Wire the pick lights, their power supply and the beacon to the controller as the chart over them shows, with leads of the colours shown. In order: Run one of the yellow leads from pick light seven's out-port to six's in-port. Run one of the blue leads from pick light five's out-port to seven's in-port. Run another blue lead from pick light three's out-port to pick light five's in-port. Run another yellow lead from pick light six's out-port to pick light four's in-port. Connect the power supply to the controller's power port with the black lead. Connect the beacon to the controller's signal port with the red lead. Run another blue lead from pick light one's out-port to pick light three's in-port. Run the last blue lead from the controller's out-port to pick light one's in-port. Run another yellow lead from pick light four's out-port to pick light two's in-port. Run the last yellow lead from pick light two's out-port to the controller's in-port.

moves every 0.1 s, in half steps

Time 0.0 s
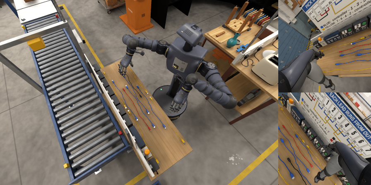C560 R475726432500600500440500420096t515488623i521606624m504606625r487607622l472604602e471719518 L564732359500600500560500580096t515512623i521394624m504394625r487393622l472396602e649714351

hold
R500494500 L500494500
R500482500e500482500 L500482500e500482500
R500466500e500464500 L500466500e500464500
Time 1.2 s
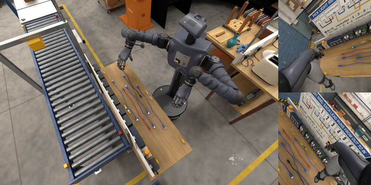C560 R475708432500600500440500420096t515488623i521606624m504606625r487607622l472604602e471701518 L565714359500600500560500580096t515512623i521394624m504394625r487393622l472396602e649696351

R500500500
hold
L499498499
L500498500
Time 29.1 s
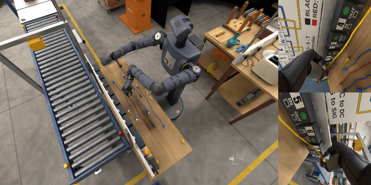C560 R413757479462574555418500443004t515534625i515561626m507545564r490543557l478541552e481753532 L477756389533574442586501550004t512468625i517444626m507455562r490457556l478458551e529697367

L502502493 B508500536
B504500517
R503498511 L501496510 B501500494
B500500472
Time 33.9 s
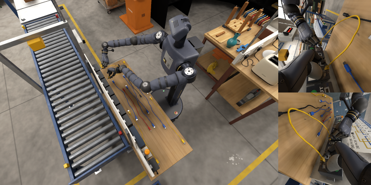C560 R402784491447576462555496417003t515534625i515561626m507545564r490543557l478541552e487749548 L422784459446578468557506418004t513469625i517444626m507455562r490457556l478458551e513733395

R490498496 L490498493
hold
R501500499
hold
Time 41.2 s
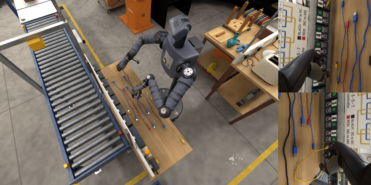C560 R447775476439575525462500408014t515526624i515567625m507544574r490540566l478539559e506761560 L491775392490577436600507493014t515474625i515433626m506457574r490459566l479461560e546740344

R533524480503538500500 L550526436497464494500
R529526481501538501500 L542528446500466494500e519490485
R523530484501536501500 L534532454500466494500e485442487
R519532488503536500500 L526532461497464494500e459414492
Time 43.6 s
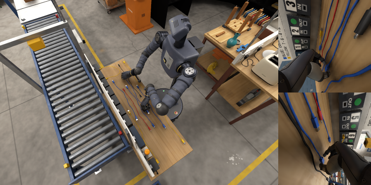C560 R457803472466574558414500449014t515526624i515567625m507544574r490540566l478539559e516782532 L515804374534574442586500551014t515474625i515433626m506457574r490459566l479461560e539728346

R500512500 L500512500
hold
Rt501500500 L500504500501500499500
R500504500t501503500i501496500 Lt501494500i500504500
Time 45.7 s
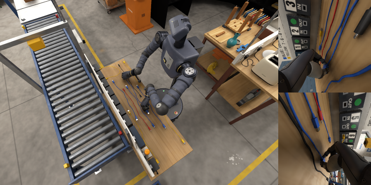C560 R457803472466574558414500449003t515534624i516560626m507544568r490540561l479540555e515782532 L515803374534574442586500551001t515464625i516438627m506456567r490460559l479460553e538728346

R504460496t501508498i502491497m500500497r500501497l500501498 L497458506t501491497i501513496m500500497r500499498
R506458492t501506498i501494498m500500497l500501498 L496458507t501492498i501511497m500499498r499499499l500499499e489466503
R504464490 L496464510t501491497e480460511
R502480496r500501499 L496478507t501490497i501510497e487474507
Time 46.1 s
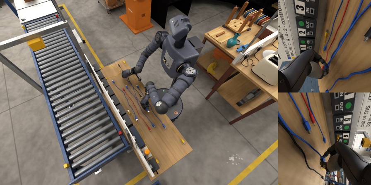C560 R458794470466574558414500449002t515535624i516558625m507545564r490541557l478541552e513782529 L514794375534575443586500551003t515465625i515439626m507455564r490458557l478459551e536721346

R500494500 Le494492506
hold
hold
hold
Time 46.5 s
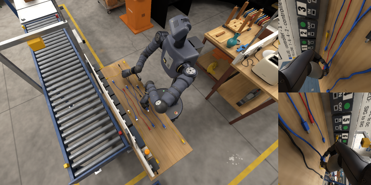C560 R458793470466574558414500449002t515535624i516558625m507544564r490542557l478541552e513782529 L514793375534574443586500551003t515465625i515439626m507455564r490458557l478459551e536720346

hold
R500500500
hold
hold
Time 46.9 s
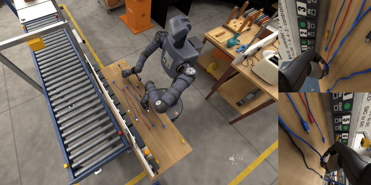C560 R458793470466574558414500449002t515535624i516558625m507544564r490542557l478541552e513782529 L514793375534574443586500551003t515465625i515439626m507455564r490458557l478459551e536720346

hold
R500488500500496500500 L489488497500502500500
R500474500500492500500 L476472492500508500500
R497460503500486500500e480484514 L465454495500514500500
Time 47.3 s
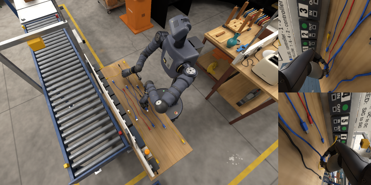C560 R458791470465574557415500448002t515535624i516559625m507544564r490542557l478541552e512781529 L512792375534574442587499550003t515465625i515439626m507455564r490458557l478459551e536717346

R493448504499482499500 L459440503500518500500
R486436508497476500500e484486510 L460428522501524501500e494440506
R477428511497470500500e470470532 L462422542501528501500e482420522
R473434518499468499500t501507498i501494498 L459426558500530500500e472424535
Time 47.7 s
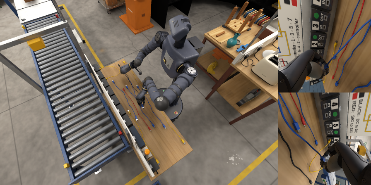C560 R455779471457575550424500435002t515535624i516559625m507544564r490542557l478541552e506777534 L504778377524575438594500535003t515465625i515439626m507455564r490458557l478459551e534703347

R470442520499470499500t500508498i501493498r499501500l500501500 L453434570499530501500e469444540
R468454522497470500500t501510497i502491497r499501499 L447448575500530500500e469464543
R470462523497470500500t501511497i502489497l500501499 L443458576501530501500e469472546
R470470523499472499500t501512496i502488496m500501499 L441468578501528501500t502489497i502510497m500500501l500500501e468478550
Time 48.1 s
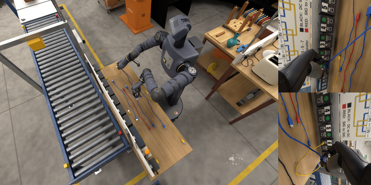C560 R447767475446576536443499418001t515536624i516559625m507544564r490543556l478542551e502768545 L490764394507575434599500511003t515465625i515439626m507455564r490458557l478459551e527694357

R468476522499472499500t502514495i502486495 L441476581501528501500
R467486523497470500500 L439484583501530501500
R465492525497470500500i502485494 L437490582501530501500t501488496i501512496m500500499l501500499e471508547
R464498523497470500500 L437498582501530501500t502486496i502514496r500499499e472516543
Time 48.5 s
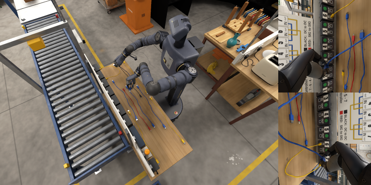C560 R441763479440576525460499408001t516536623i517559625m507545563r490543556l478542551e503760557 L478760410494575434600501492003t515465625i516439626m507455565r490458557l478459552e520693368

R463504522497470500500 L436506580501530501500t502485495i502516495l500500499e473514547
R461510520497468500500 L436514578501532501500t502483494i503517494m500500499e476514548
R461514520497468500500 L433518575501532501500t502482493i503519493e479518542
R460522519497466500500 L433526572501534501500e482520536
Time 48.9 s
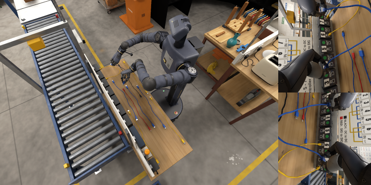C560 R431765484436577507486497401001t516536624i516558625m507545563r490543556l478542551e505753566 L462762430477575438594501467002t515464624i515439626m507455563r490457556l478459551e515696378

R460528516499464499500 L436534566501536501500t502483494
R459532512497464500500 L441540557501538501500e488542520
R459534509497462500500 L444544548501538501500e493562504
R463538505497462500500 L448546535503538503500e497566494
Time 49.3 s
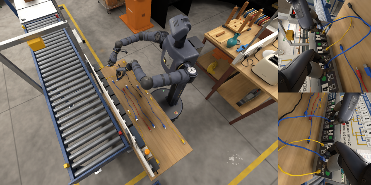C560 R422772486437577488513496401001t516536624i516558625m507545563r490543556l478542551e504750567 L448770444461575446582501442002t515464624i515439626m507455563r490457556l478459551e512705384

R466538502497462500500e490512484 L454546524503538503500e502552490
R469536499499462501500t500512496i502488496e473516460 L464544515501538501500e503534486
R470532498500464500500t499510497i501489497 L469542508503536500500e506526483
R472532491499468499500t499506498i501494498 L470540498503532500500e506522483
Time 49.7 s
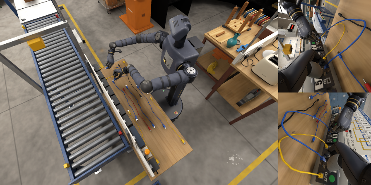C560 R415780486443577470539494408001t516536624i516559626m507545563r490543556l478542551e498753559 L438779449448575460563502422002t515464624i515439626m507455563r490457556l478459551e512713382

R471526487499474501500t500505499i501493498 L469534488501526501500e505516487
R471516484500486500500m500499501l501499501 L469524482501514501500e502510496
R471508484r500500501 L471512481t502485495i503516495
R476502484 L476504484t501490497i502511497
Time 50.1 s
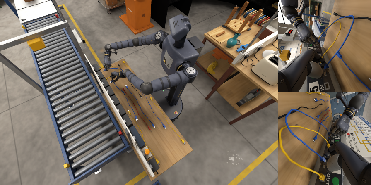C560 R410784483447576463550493414002t515535624i516559626m507545563r490543556l478542551e491754549 L432784447443575466553503415002t515464624i515439626m507455563r490457556l478459551e513715381

R483500488501500501500 L482500487t500492498i501509498
R490498496 L490500493t501491497i501510497m500500501
R497500497 Lr500500501l501500501
Lt501490497
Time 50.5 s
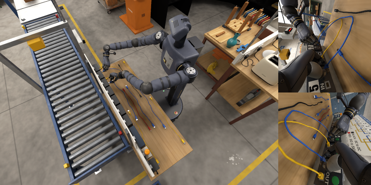C560 R406784481447576463550494414002t515535624i516559626m507544564r490543557l478541552e489754546 L429784445443575467553503415003t515465624i515439626m507455564r490457557l478459552e513715381

hold
hold
hold
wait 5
R497498497504512493500
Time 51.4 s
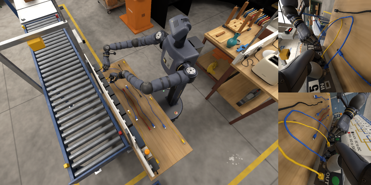C560 R406784481447576464550494414002t515535624i516559626m507544564r490543557l478541552e489754546 L429784445443575467553503415003t515465624i515439626m507455564r490457557l478459552e513715381

R493496496507522487500
R494496494506516492500
R499498499503506497500
R500500500
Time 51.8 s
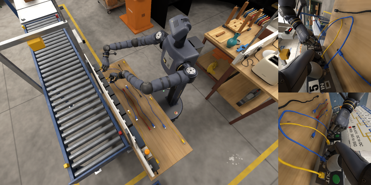C560 R405784480448581472540495409002t515535624i516559626m507544564r490543557l478541552e489753546 L429784444443575467553503415003t515465624i515439626m507455564r490457557l478459552e513715381

hold
hold
hold
hold
